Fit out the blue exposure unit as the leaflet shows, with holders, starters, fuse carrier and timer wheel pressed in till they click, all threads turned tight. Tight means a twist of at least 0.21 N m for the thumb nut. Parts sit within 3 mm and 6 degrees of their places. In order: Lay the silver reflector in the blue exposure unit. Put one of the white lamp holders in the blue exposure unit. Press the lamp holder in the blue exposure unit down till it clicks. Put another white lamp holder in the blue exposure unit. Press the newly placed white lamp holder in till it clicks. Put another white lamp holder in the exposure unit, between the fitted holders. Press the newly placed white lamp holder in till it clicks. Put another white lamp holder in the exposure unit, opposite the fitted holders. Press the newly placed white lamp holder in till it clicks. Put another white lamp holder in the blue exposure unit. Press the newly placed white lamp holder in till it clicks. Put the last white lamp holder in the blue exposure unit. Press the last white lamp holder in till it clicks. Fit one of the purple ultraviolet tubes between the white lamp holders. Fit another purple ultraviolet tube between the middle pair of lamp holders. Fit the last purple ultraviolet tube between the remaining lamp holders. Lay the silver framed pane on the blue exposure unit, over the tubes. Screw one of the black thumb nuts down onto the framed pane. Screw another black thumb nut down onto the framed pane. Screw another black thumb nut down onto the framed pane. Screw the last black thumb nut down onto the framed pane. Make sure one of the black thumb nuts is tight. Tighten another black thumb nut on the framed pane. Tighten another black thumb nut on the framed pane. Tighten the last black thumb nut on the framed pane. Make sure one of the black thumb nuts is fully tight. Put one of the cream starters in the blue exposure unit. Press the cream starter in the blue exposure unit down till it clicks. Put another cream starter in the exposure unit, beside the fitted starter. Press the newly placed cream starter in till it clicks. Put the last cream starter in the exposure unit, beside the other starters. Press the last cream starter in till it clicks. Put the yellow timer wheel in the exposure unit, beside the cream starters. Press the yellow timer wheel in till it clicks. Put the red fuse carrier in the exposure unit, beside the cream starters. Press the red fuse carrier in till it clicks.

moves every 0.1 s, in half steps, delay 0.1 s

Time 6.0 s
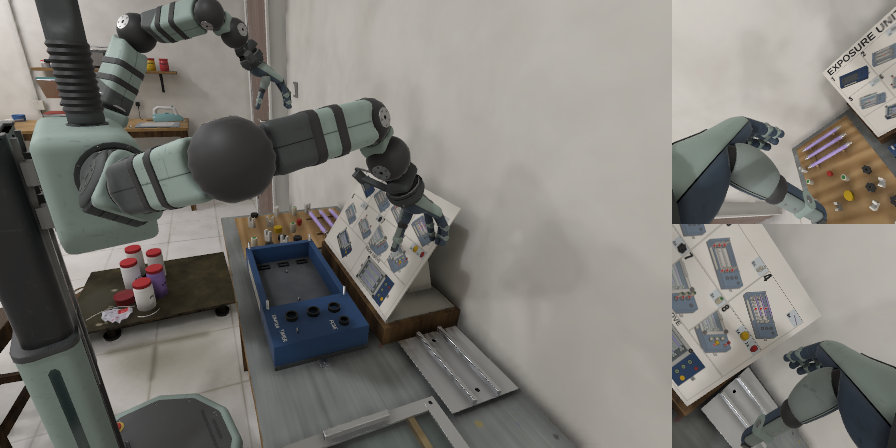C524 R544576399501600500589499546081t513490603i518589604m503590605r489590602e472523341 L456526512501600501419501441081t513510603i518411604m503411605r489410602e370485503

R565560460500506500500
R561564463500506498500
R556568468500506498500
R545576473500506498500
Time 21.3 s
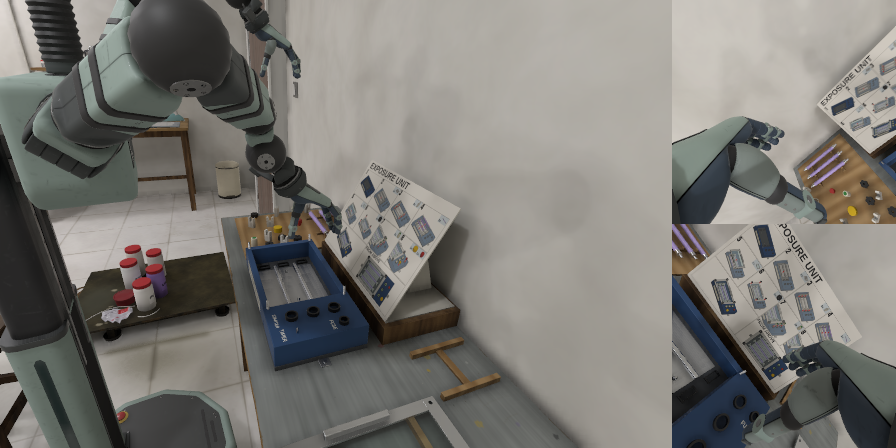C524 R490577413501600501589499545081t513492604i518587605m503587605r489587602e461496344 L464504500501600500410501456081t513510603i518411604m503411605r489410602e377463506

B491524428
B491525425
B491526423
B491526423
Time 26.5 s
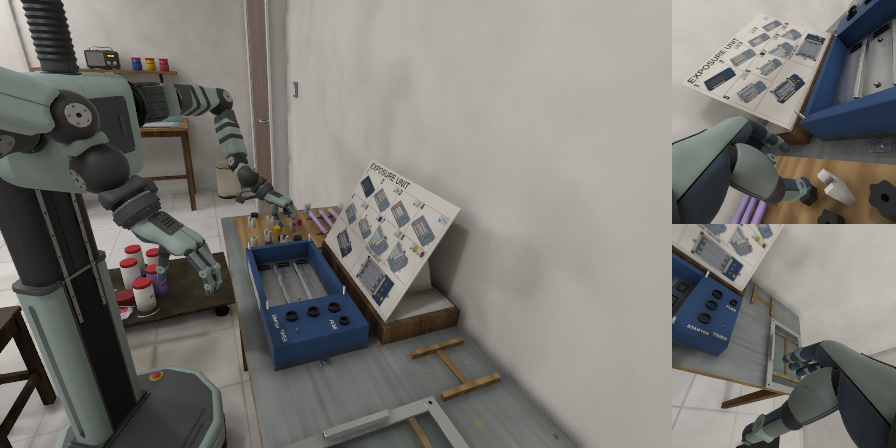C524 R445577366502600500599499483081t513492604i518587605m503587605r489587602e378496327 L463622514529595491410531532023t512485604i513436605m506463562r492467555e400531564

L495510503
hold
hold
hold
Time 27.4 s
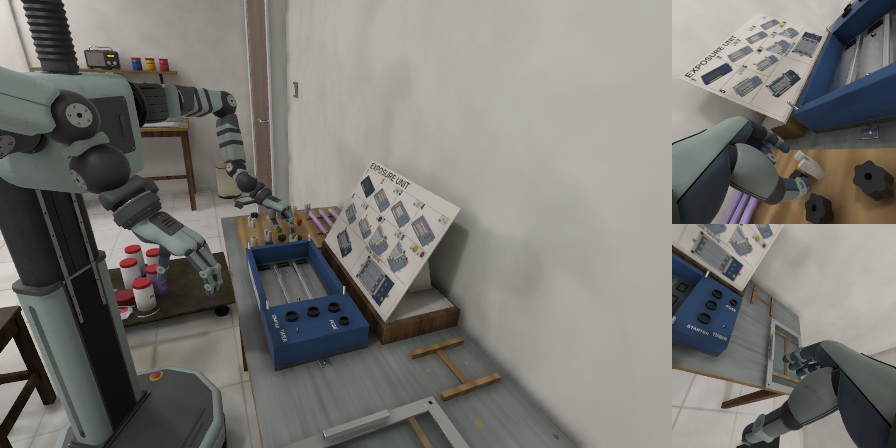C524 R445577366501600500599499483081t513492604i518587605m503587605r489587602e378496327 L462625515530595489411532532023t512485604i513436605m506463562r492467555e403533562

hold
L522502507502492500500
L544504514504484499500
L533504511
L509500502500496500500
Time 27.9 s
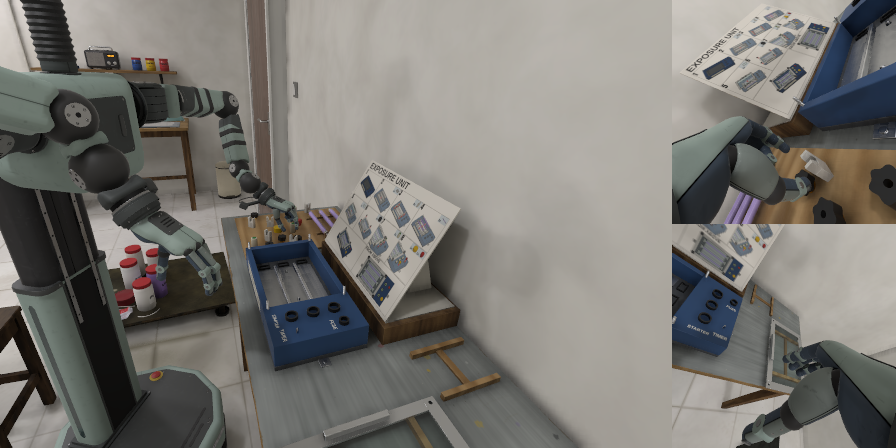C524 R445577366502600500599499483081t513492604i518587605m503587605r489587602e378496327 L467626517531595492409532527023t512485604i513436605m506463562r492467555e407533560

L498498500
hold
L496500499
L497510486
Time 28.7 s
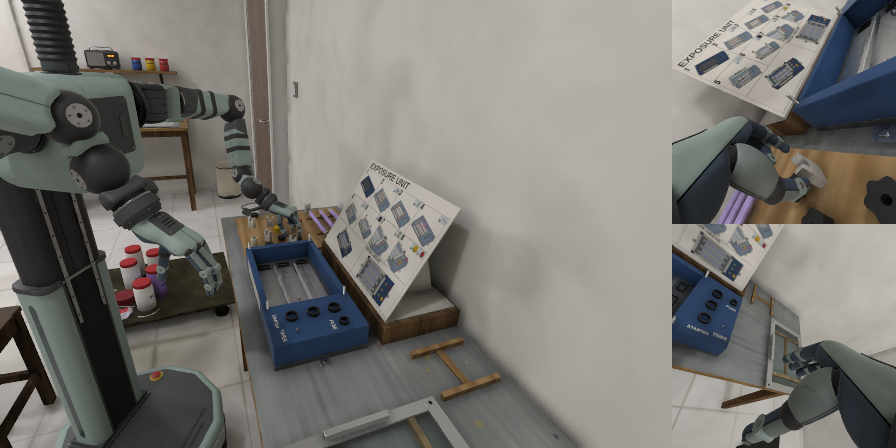C524 R445577366501600500599499483081t513492604i518587605m503587605r489587602e378496327 L468630514531595493409532525023t512485604i513436605m506463562r492467555e413536557

hold
hold
hold
L498498499
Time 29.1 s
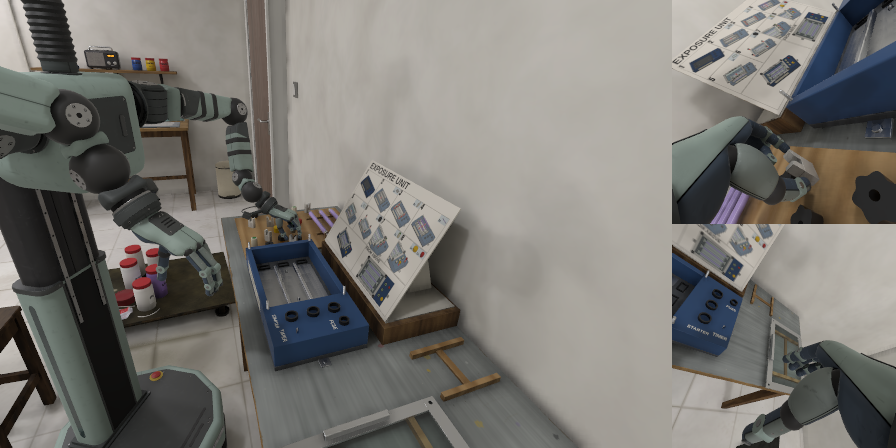C524 R445577366502600500599499484081t513492604i518587605m503587605r489587602e377496327 L468632514532595493409532525023t512485604i513436605m506463562r492467555e414537555

hold
Lt500497500i500503500
L498500500t500495500i500505500
hold
Lt500495500i500505500
Lt500496500i500505500
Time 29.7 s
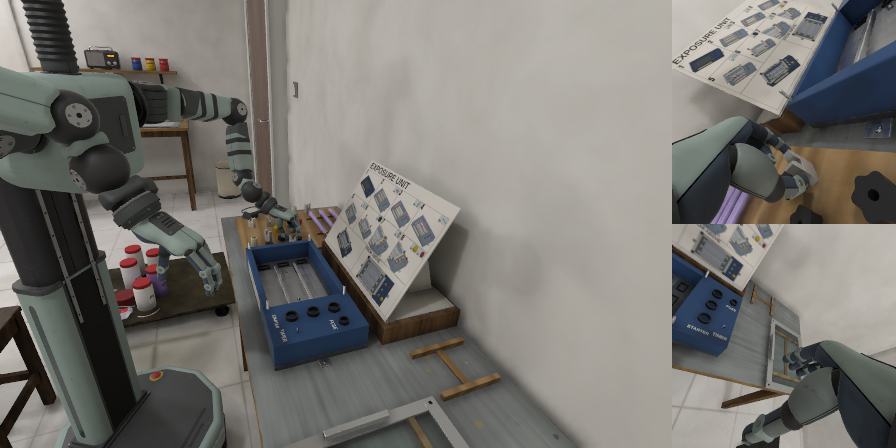C524 R445577366501600500599499483081t513492604i518587605m503587605r489587602e377496327 L468632514532595493409532525017t513481605i513440605m506463562r492467555e414537555

Lt500496500i500505500
Lt500497499i500503499
Lt501493498i501507498m500500498r500499499
Lt501488497i501511497m500500497r500500497
Lt501487497i501511497
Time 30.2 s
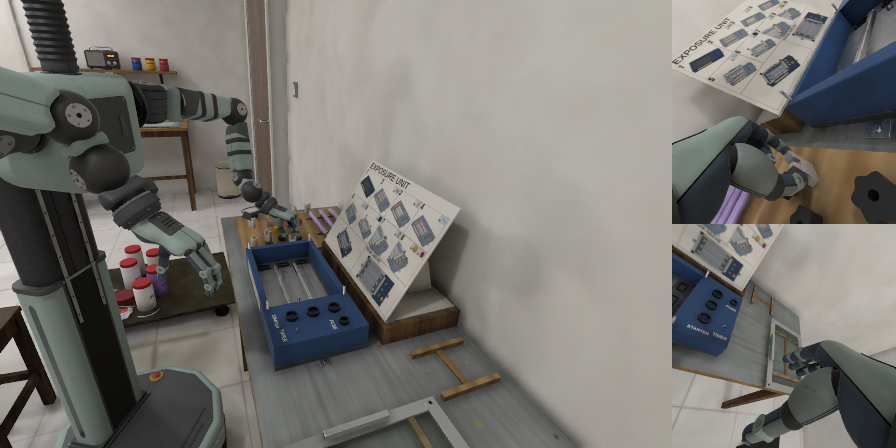C524 R445577366501600500599499484081t513492604i518587605m503587605r489587602e377496327 L468632514531595493409532525014t512479604i513443605m506463562r492466555e414537555

L498496500t501487497i502512497m500500497r500500498
L498490499m500500497r500500498
L498476499r500500498
L500458500m500500497r500500498
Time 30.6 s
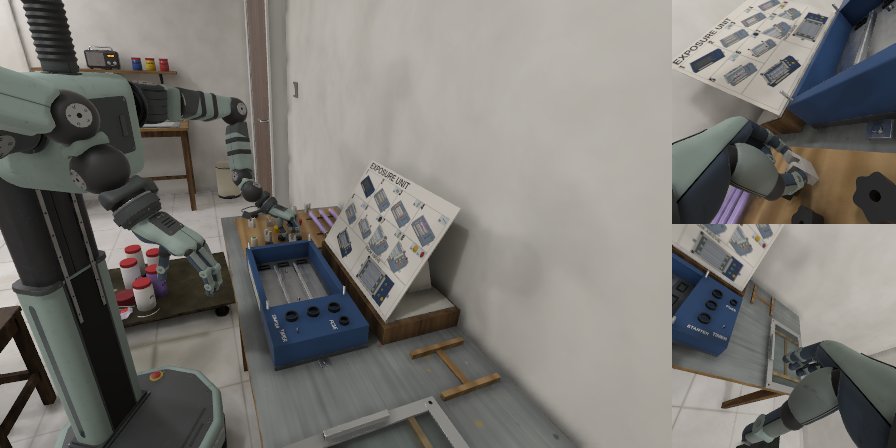C524 R445577366501600500599499484081t513492604i518587605m503587605r489587602e377496327 L468631514531595493409532525012t513478604i513443605m506463558r492466552e414537556

L498460500
L498478499m500500498r500499498
Lm500500498
hold
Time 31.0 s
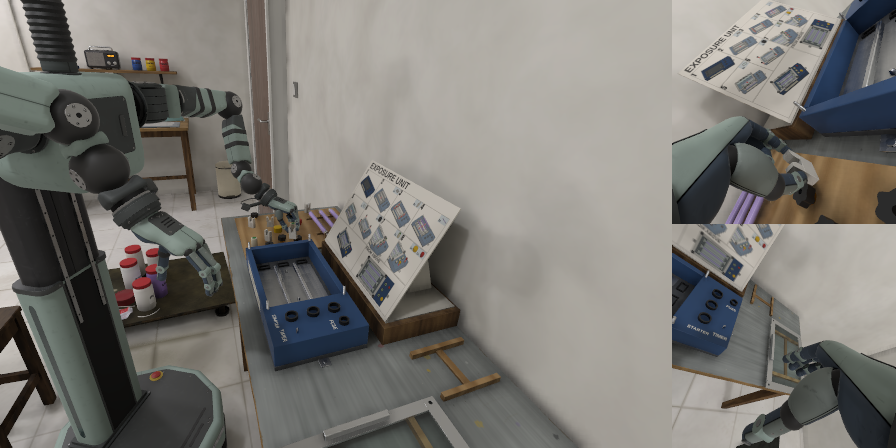C524 R445577366502600500599499484081t513492604i518587605m503587605r489587602e377496327 L468625513532595493409532525012t513478604i513443605m506463555r492466550e409533559

Lm500499498r500499498
hold
hold
L494500501
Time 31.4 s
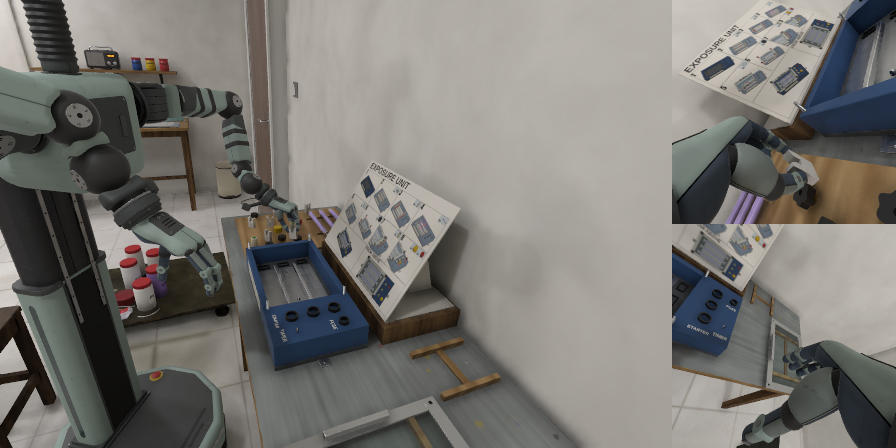C524 R445577366501600500599499484081t513492604i518587605m503587605r489587602e378496327 L469625513531595493409532525013t513478604i513443605m506462553r491465547e409533559

hold
hold
hold
L488466484506488499500t502482495i502517495r500499500e482496510
L480436468509474496500t502481494i502518494e484498510
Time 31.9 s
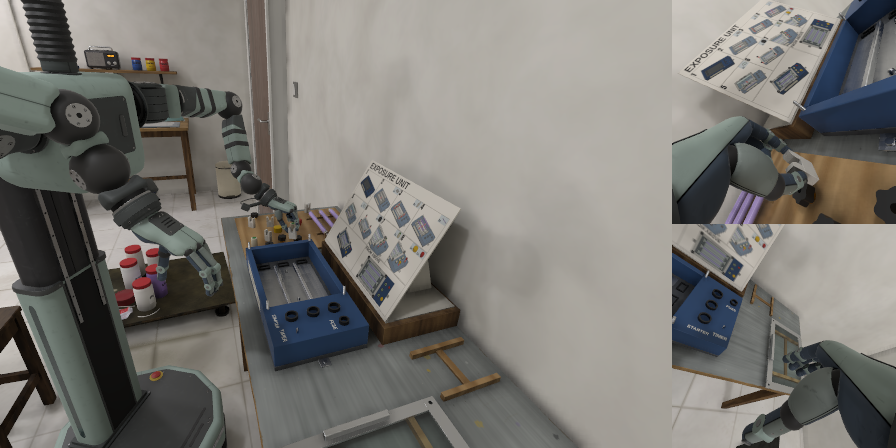C524 R445577366501600500599499484081t513492604i518587605m503587605r489587602e377496327 L468625514531595493409532525013t513478604i513443605m506462553r491465547e409533559

L486432450511468495500t502480494i502519494e529502485
L502448436512466497500
L521470430512468497500
L533488429512470497500
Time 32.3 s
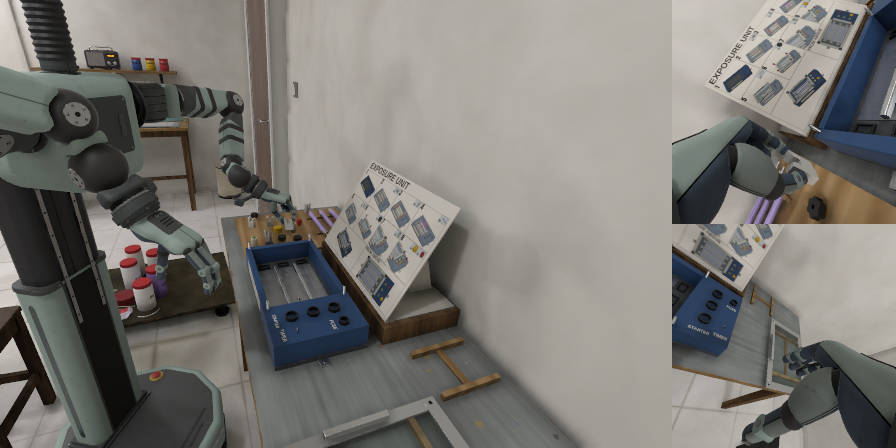C524 R444577366502600500599498483081t513492604i518587605m503587605r489587602e378496327 L466612504534594508406533507012t513478604i513444605m506462553r491464547e414533556

L539502429510470498500
L540512431510468498500
L530534444512466499500
L523556456513466501500
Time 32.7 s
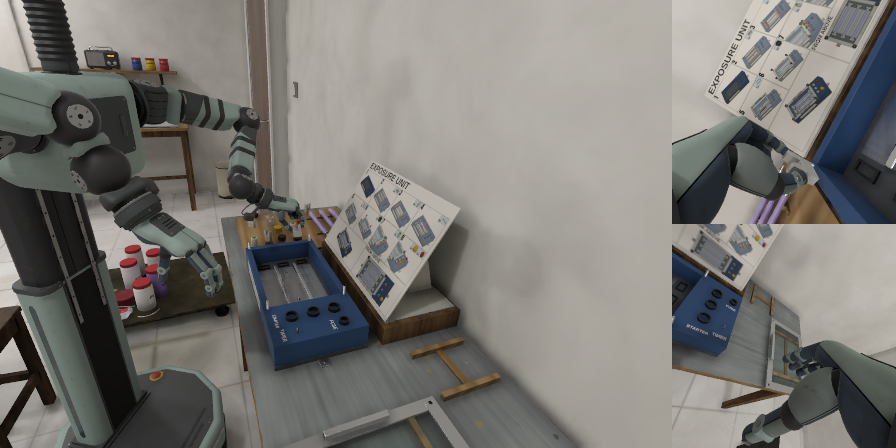C524 R445577366501600500599499484081t513492604i518587605m503587605r489587602e378496327 L475612489532592523407535487012t513478604i512444605m506462553r491464547e428545540

L514566472508474500500
L506564488504484499500
L500540500502492500500
hold
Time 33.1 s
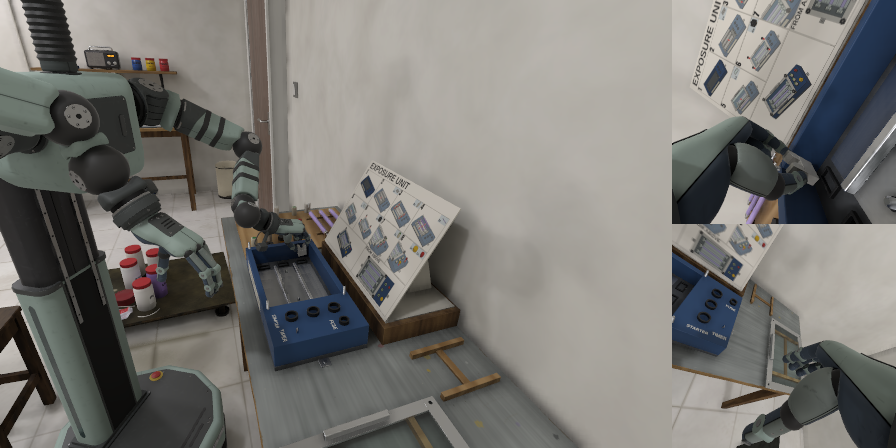C524 R445578365501600501599499483081t513492604i518587605m503587605r489587602e377496327 L478626482525590535411536471012t513478604i512444605m506462553r491464547e431560524

hold
L499498502
hold
hold
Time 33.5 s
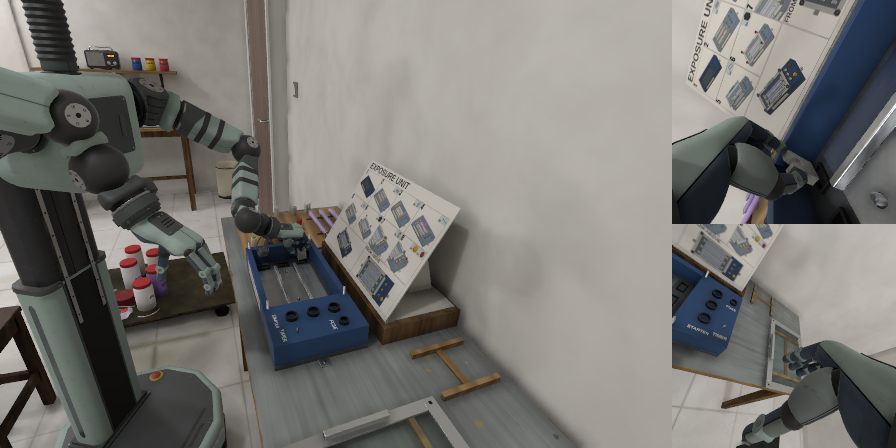C524 R445577366502600500599499483081t513492604i518587605m503587605r489587602e377496327 L478628483525590535411536471012t513478604i512444605m506462553r491464547e431562523

hold
L499500502
hold
hold
L498502500499502504500
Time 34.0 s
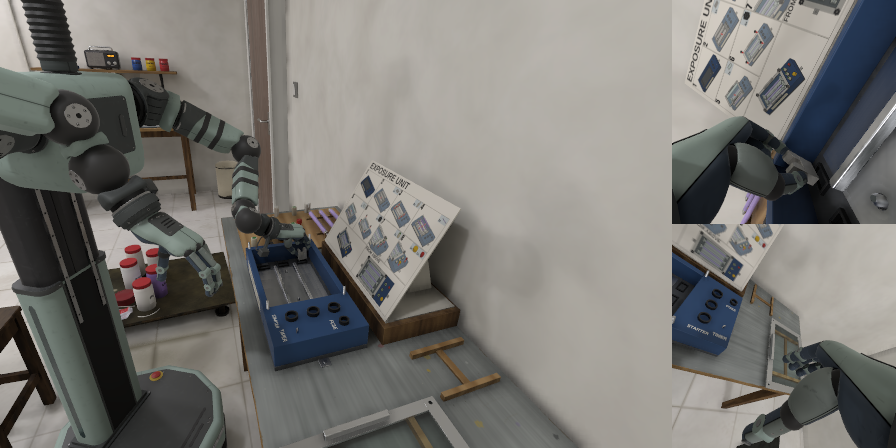C524 R445577366501600500599499484081t513492604i518587605m503587605r489587602e377496327 L478628483525590535411536471012t513478604i512444605m506462553r491464547e431562523

L498506500497504507500
L498506500499504504500
L498506500
L495504495
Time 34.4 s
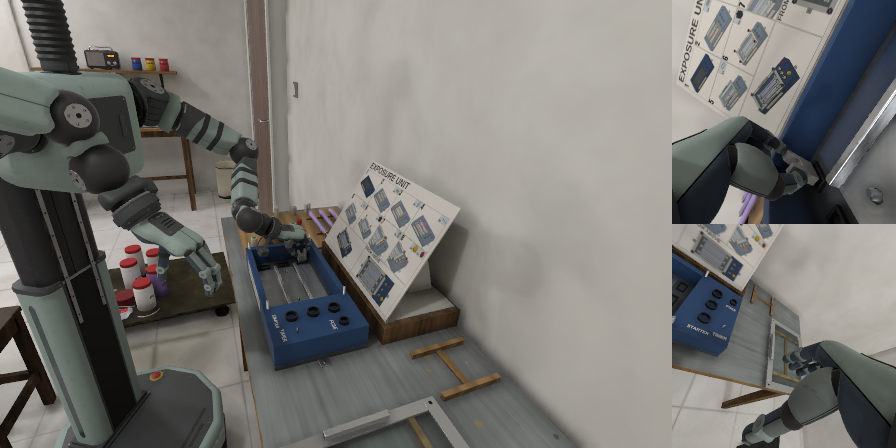C524 R445577366501600500599499484081t513492604i518587605m503587605r489587602e377496327 L478629483522591534410532472012t513478604i512444605m506462553r491464547e428564524

L493500489498500500500
L500498492496498509500
L506500499490498519500
L502500510482498510500
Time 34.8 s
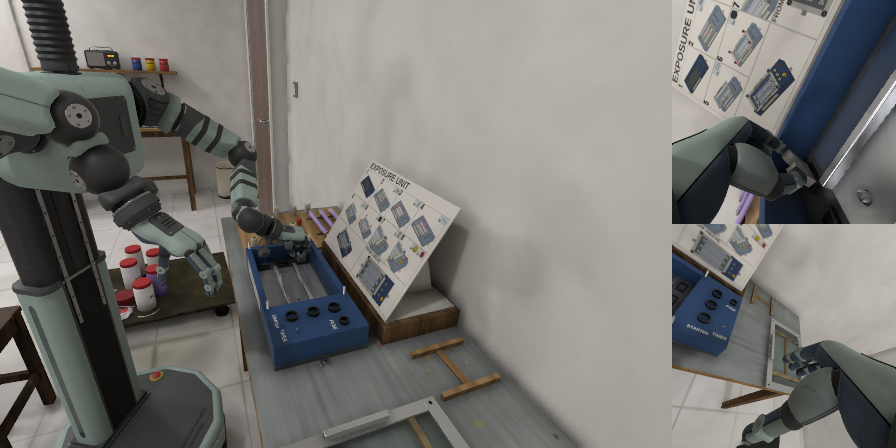C524 R445577366501600501599499483081t513492604i518587605m503587605r489587602e377496327 L478630481517593532408527471012t512478604i512444605m506462553r491464547e427566524

L497498515474500496500
L493500516471500488500
L493502516471500488500e452522532
L494504512482500494500e463520517
